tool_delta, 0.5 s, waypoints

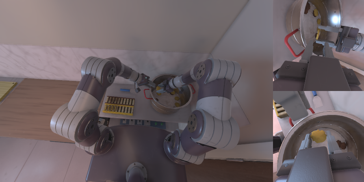R 178 622 431, -51 82 26, 29 -12 95, 46. L 110 573 425, 76 65 5, 64 -71 -30, 32. Base. Camera 1615, 0 83 55, 100 0 0

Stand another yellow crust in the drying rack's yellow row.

R517491480497515493496 L502513538495501501500 B500500500
